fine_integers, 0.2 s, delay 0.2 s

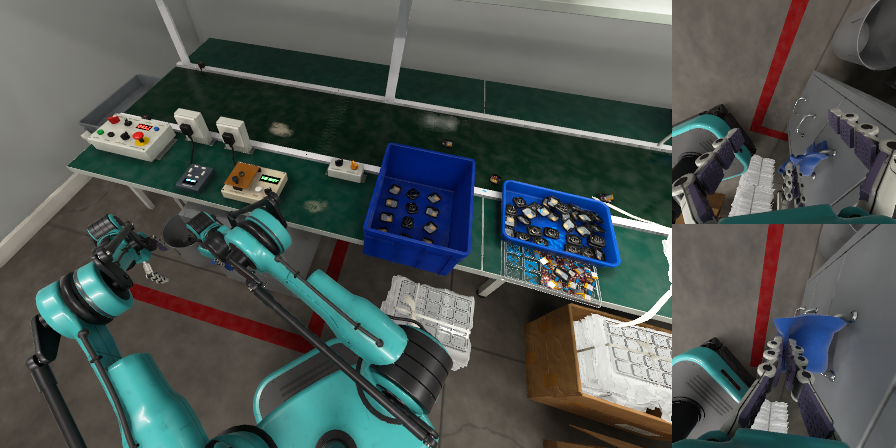R 660 110 545, 7 7 -100, 69 -72 0, 5. L 707 281 596, -3 -14 -99, 98 -18 0, 116. Camera 38 -32 1524, 48 -27 -84, -48 -88 0
65986,10990,54453,-28772,-11602,-1403,463,70681,28095,59569,23423,19497,-1682,11599

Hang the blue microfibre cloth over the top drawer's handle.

65825,11053,53873,-28705,-11569,-1452,0,70675,28080,59578,23427,19501,-1677,11600
